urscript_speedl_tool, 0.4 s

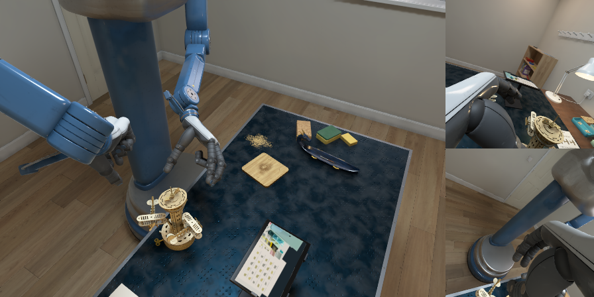R -273 570 550, 11 99 13, -34 -8 94, 38, tips 21 37 176, 34 96 178, 9 96 177, -15 57 94, -31 55 85. L -109 713 673, -31 50 -81, -91 8 40, 130, tips 21 9 177, 34 -142 178, 9 -142 178, -14 -57 94, -30 -55 85. Camera 932, -1 67 74, 100 1 0

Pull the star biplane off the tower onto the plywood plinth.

speedl(in_tool([0.013, -0.006, 0.088, 0.00, 0.00, 0.00]), a=5) # right
rq_move(183) # right
set_thumb([0.000, 0.000, 0.000]) # right
set_index([0.000, 0.000, 0.000]) # right
set_middle([0.000, 0.000, 0.000]) # right
set_ring([0.000, 0.000, 0.000]) # right
set_little([0.000, 0.000, 0.000]) # right
speedl(in_tool([-0.078, 0.008, 0.045, 0.00, 0.00, 0.00]), a=5) # left
rq_move(12) # left
set_thumb([0.000, 0.000, 0.000]) # left
set_index([0.000, 0.000, 0.000]) # left
set_middle([0.000, 0.000, 0.000]) # left
set_ring([0.000, 0.000, 0.000]) # left
set_little([0.000, 0.000, 0.000]) # left
